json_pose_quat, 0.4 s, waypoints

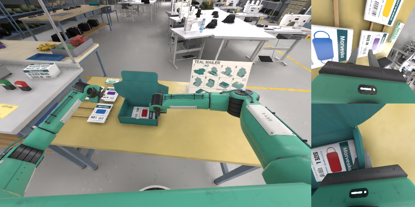R 638 -42 18, 37 -5 -93, -14 -99 0, 9. L 756 361 73, 55 -9 -83, 83 -10 55, 32. Base. Camera 137 -2 645, 69 -3 -73, -4 -100 0
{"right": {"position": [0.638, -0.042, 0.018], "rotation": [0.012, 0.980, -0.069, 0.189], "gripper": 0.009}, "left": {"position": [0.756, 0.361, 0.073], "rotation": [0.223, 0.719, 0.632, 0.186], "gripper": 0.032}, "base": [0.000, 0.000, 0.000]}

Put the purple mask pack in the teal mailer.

{"right": {"position": [0.639, -0.043, 0.017], "rotation": [0.012, 0.978, -0.069, 0.197], "gripper": 0.007}, "left": {"position": [0.777, 0.354, 0.025], "rotation": [0.232, 0.708, 0.636, 0.201]}, "base": [0.000, 0.000, -0.001]}
